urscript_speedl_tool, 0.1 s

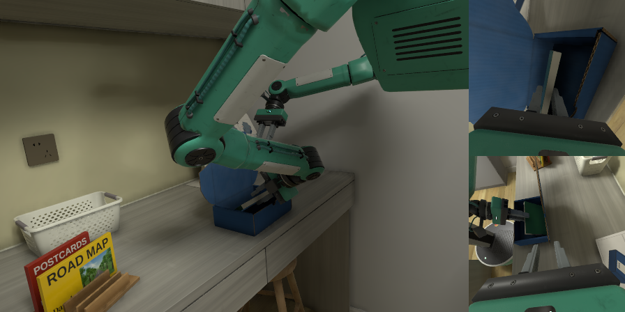R 86 201 1117, -40 77 -50, -79 -1 61, 31. L 45 341 923, -64 59 49, 46 81 -36, 20. Base. Camera 412, -2 22 98, 100 8 0

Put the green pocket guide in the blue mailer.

speedl(in_tool([0.000, 0.000, 0.000, 0.00, 0.00, 0.00]), a=5) # right
rq_move(184) # right
speedl(in_tool([0.001, 0.002, 0.020, -0.61, -0.02, 0.03]), a=5) # left
rq_move(177) # left
set_base([0.000, 0.000, 0.00])
